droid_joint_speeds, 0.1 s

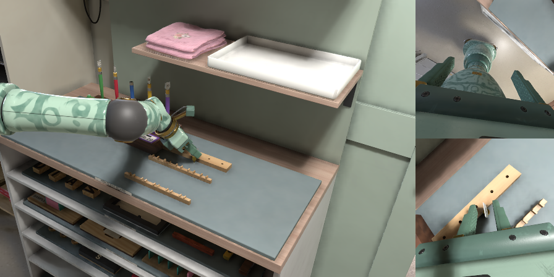R joints 85 91 -102 99 58 -67 -72, 423 -659 914, 35 -56 -75, -85 -53 0, 30. L joints 130 13 -84 100 164 -118 131, 349 -2 1213, 0 0 -100, 0 -100 0, 110. Torso joints 325. Base. Camera -634 -789 1609, 85 7 -52, 11 -99 5

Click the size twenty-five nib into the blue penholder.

[0.01, -0.01, 0.01, -0.01, 0.01, -0.01, -0.01, 1.00, 0.00, 0.00, 0.00, 0.00, 0.00, 0.00, 0.00, 0.00, 0.000, 0.000, 0.000, 0.00]
